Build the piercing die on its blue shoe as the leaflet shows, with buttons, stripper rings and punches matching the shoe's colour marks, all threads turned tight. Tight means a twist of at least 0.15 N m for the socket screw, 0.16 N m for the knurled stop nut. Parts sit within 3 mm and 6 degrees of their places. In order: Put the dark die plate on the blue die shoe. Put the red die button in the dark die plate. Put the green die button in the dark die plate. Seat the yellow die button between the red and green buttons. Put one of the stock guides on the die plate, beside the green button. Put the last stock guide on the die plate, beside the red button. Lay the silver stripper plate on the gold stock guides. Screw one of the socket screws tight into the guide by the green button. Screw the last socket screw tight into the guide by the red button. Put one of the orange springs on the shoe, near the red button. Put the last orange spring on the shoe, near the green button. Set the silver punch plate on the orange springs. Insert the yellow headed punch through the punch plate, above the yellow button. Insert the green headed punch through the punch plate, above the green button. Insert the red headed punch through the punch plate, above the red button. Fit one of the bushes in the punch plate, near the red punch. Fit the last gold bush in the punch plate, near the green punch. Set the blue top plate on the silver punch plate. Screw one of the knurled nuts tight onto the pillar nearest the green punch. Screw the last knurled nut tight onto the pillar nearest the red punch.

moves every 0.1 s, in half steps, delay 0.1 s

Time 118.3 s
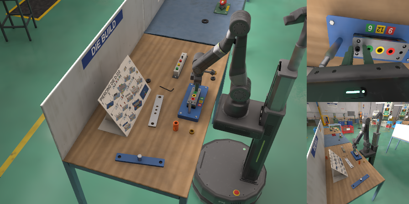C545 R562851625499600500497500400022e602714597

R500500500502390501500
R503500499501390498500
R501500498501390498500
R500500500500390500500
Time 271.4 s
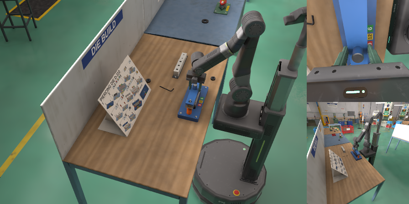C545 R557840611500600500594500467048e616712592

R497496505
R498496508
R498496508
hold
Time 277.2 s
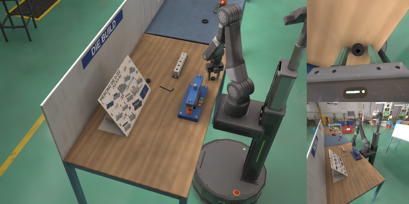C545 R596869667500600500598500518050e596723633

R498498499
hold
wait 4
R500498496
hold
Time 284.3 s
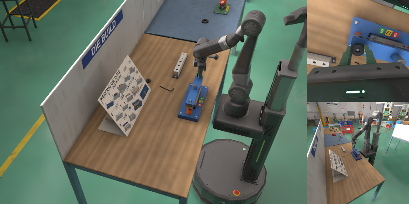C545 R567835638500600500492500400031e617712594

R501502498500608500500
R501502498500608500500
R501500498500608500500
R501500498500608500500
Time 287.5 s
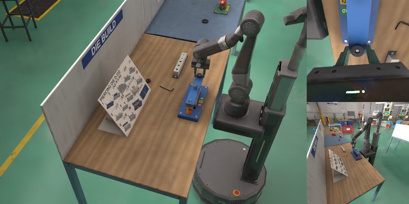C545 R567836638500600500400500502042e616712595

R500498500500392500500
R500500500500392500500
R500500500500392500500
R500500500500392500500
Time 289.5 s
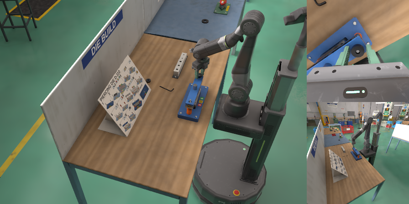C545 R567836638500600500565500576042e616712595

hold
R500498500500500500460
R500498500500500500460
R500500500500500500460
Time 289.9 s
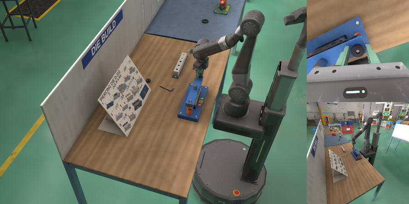C545 R567836638500600500562500578042e616712595

hold
R500500500500502500468
hold
hold
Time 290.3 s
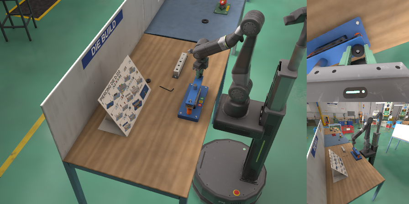C545 R567836638500600500562500578031e616712595

hold
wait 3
R500500500500546500500
R500500500500592500500
R500500500500608500500
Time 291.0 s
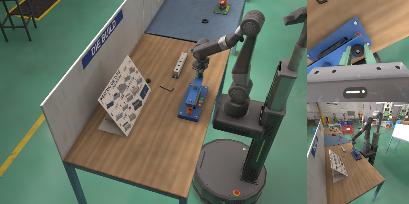C545 R567836638500600500579500561031e616712595

R500500500500610500500
R500500500500612500500
R500500500500610500500
R498500499500610500500
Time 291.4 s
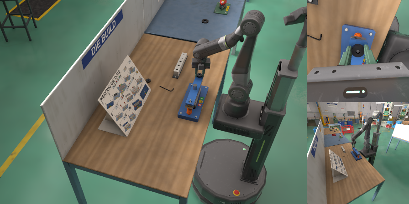C545 R567836638500600500598500482031e616712595

R498500499500612500500
R498500499500612500500
R498500499500610500500
R498500499500610500500
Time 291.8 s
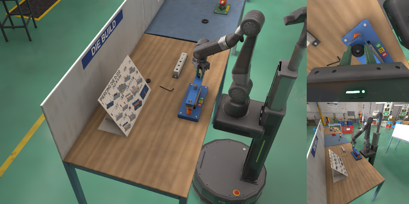C545 R567836638500600500544500410031e616712594

R497498501500610500500
R497498501500610500500
R497498501500610500500
R497498501500612500500
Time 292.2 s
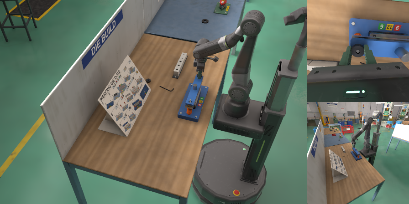C545 R567836638500600500463500407031e616712595

R497498501500612500500
R497498501502610501500
R499498502502610501500
R499498502500610500500
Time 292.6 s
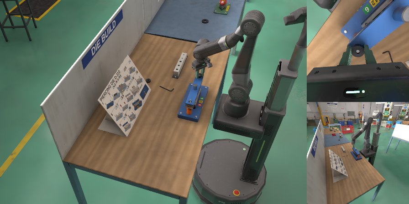C545 R567836638500600500410500456031e616712594

R499498502500610500500
R499498502500612500500
R499498502500612500500
R499498502500610500500
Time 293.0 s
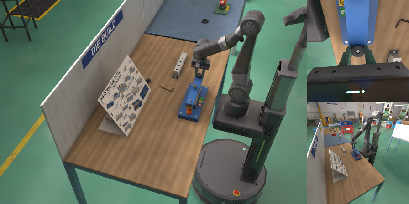C545 R567836638500600500412500547031e616712595

R499498502500610500500
R499498502500610500500
R499498502500610500500
R500498500500612500500
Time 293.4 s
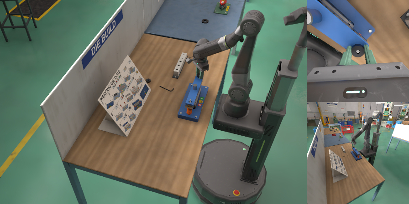C545 R567836638500600500475500597031e616712595

R500498500500604500511
R500498500500564500500
R500498500500522500500
hold
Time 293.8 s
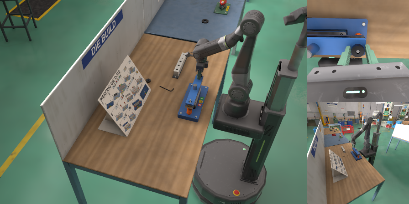C545 R566836638500600500525500597042e616712595

R500498500500492500500
R500498500500454500500
R500500500500412500500
R500500500500392500500
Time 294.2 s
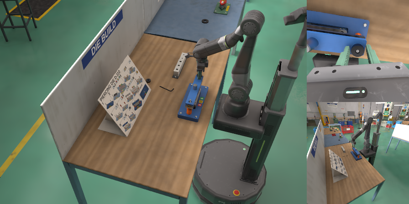C545 R566836638500600500501500600042e616712594

R501500498500390500500
R501500498500390500500
R500500500500390500500
R500500500500390500500
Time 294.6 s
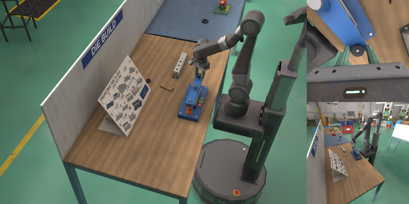C545 R567836638500600500420500560042e616712595

R500500500500388500500
R500500500500388500500
R500500500500390500500
R501500498500390500500
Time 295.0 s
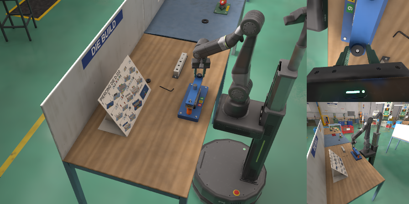C545 R566836638500600500400500491042e616712595

R501498498501390498500
R500498500501390498500
R500500500500390500500
R500500500500390500500
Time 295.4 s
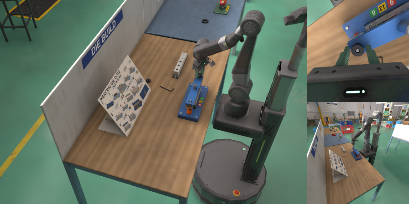C545 R567836638500600500448500414042e616712594

R500500500500388500500
R500500500500388500500
R500500500500390500500
R501500498500390500500
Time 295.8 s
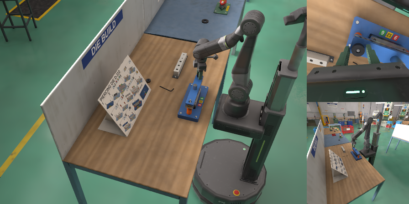C545 R567836638500600500529500404042e616712594

R501500498501390498500
R500498500501390498500
R500498500500390500500
R500500500500390500500
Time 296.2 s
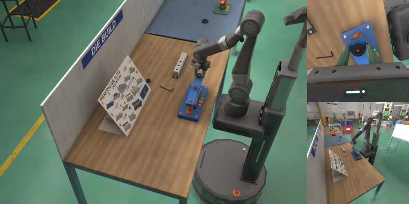C545 R567836638500600500591500458042e616712594

R500500500500390500500
R500500500500388500500
R500500500500388500500
R500500500500390500500
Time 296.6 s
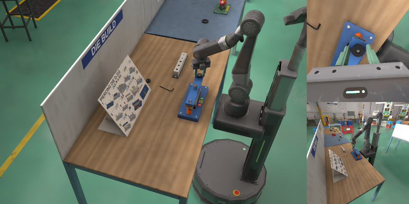C545 R567836638500600500596500530042e616712594

R500500500500398500500
R501500498500436500500
hold
R500498500500496500500
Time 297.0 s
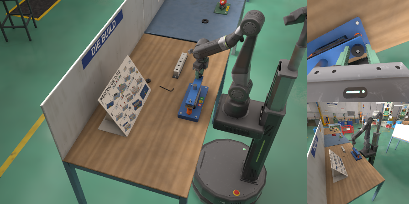C545 R567836638500600500563500578042e616712594

R500498500500500500460
R500500500500500500460
R500500500500500500460
hold
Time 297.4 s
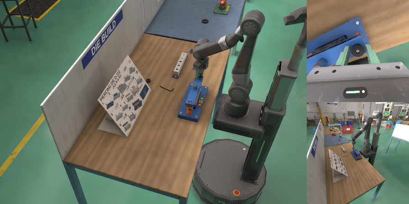C545 R567836638500600500562500578031e616712594

R500500500500502500469
hold
R500500500500500500500
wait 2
R500500500500546500500
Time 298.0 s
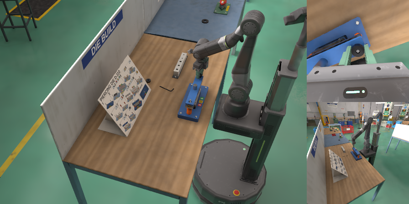C545 R567836638500600500562500578031e616712594

R500500500500592500500
R500500500500610500500
R500500500500610500500
R500500500500610500500
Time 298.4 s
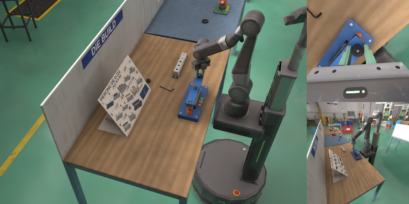C545 R567836638500600500597500524031e616712595

R500500500500610500500
R498500499500612500500
R498500499500612500500
R498498499500610500500
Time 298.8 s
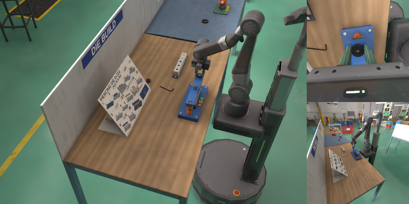C545 R567836638500600500583500444031e616712595

R498498499500610500500
R498498499502610501500
R497498501502610501500
R497498501500612500500
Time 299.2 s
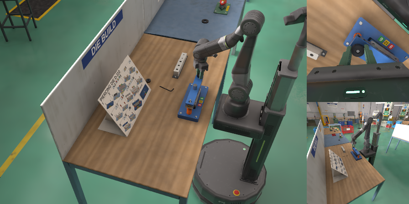C545 R567836638500600500514500401031e616712595

R497498501500612500500
R497498501502610501500
R497498501502610501500
R497498501502610501500
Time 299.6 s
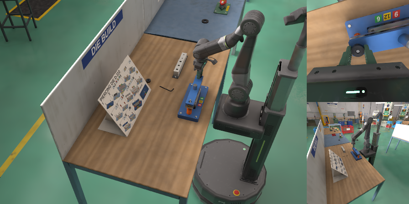C545 R567836638500600500436500423031e616712595

R499498502502610501500
R499498502502612501500
R499498502500612500500
R499498502500610500500
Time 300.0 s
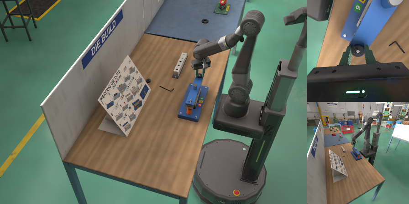C545 R567836637500600500400500497031e616712595

R499498502502610501500
R499498502502610501500
R499498502500610500500
R499498502500612500500
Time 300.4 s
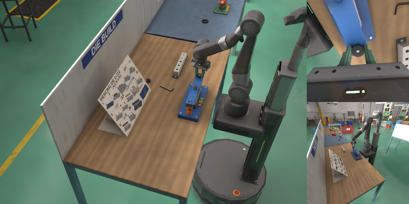C545 R567836638500600500430500572031e616712595

R499498502500612500500
R500498500500610500500
R500498500500602500511
R500498500500564500500
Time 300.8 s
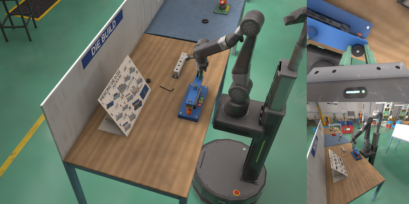C545 R567836638500600500496500600031e616712595

hold
R500496500500504500500
hold
hold
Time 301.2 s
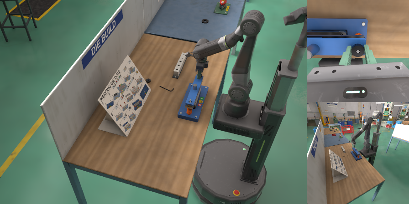C545 R567836638500600500525500597031e616712595

hold
hold
R500500500500492500500
R500500500500454500500
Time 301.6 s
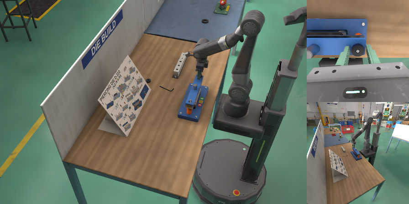C545 R566836638500600500525500597042e616712594

R501500498501412498500
R501500498500392500500
R500500500500390500500
R502500501500390500500
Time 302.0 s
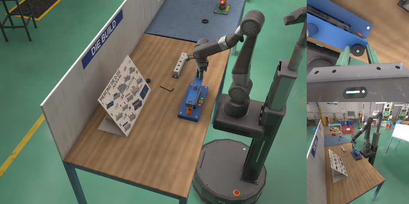C545 R567836638500600500470500595042e616712594

R500500500500390500500
R500500500500390500500
R500500500500388500500
R501500498501388498500
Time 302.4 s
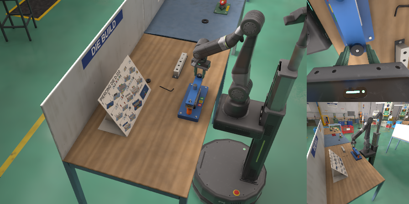C545 R566836638500600500409500542042e616712594

R501500498501390498500
R500498500498390499500
R500498500498390499500
R500500500500390500500
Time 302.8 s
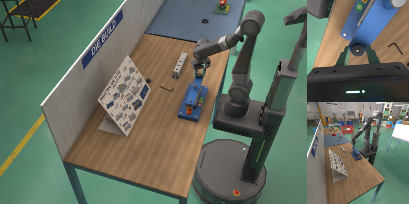C545 R567836638500600500408500461042e616712594

R500500500500390500500
R500500500500390500500
R500500500500390500500
R501500498500388500500
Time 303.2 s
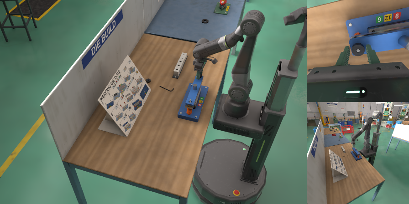C545 R567836638500600500477500403042e616712595

R501500498500388500500
R500500500500390500500
R500500500500390500500
R500498500500390500500
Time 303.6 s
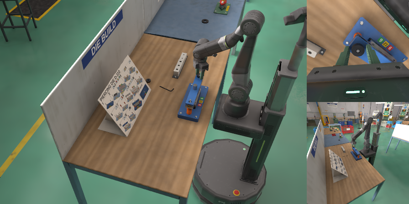C545 R567836638500600500549500413042e616712595

R500498500500390500500
R500500500500390500500
R498500499500390500500
R498500499500388500500
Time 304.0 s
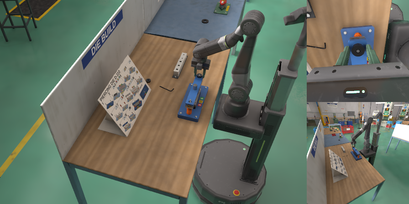C545 R567836638500600500597500477042e616712595

R500500500500388500500
R500500500500390500500
R501500498500398500500
R501500498500436500500
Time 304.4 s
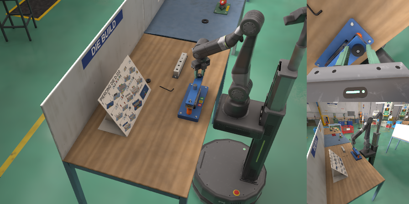C545 R566836638500600500582500557042e616712595

hold
hold
R500498500500500500460
R500498500500500500460
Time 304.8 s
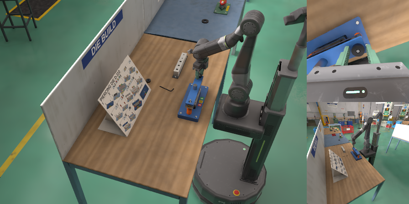C545 R567836638500600500563500578042e616712595

R500500500500500500460
R500500500500500500468
hold
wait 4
R500500500500546500500
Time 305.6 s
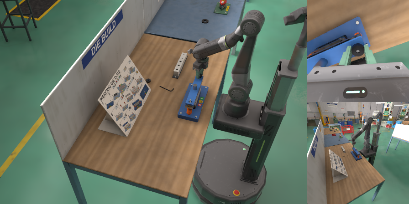C545 R567836638501600500562500578031e616712595

R500500500502594501500
R500500500502610501500
R500500500500610500500
R500500500500610500500
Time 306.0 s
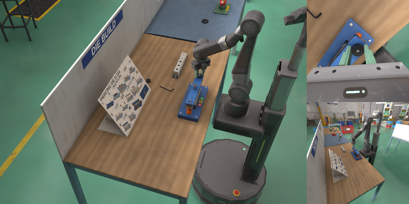C545 R567836638500600500597500524031e616712595

R500500500500610500500
R498500499502610501500
R498500499502610501500
R498500499500612500500
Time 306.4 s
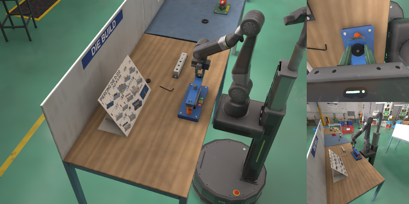C545 R567836638501600500583500444031e616712595

R498500499500612500500
R498500499502610501500
R497500501502610501500
R497500501502610501500
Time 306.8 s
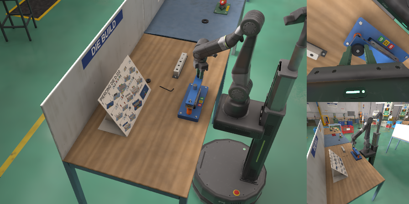C545 R567836638501600500514500401031e616712595

R497500501502612501500
R497500501502612501500
R497498501502610501500
R499498502502610501500
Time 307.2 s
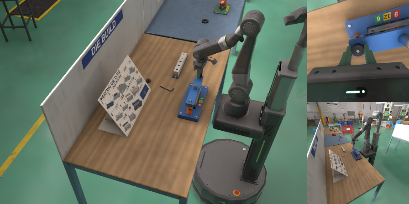C545 R567836638501600500444500417031e616712595

R499498502502610501500
R499498502502610501500
R499498502502610501500
R499498502502612501500
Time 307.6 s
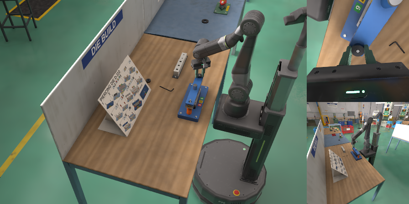C545 R567836638500600500400500496031e616712595

R499498502502612501500
R499498502502610501500
R499498502500610500500
R499498502500610500500
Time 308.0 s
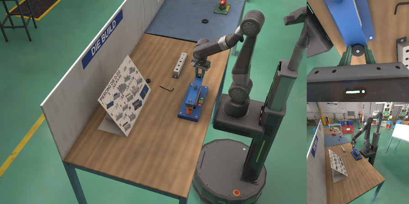C545 R567836638500600500423500564031e616712595

R499498502502610501500
R500498500500612500500
R500498500500604500511
R500498500500564500500
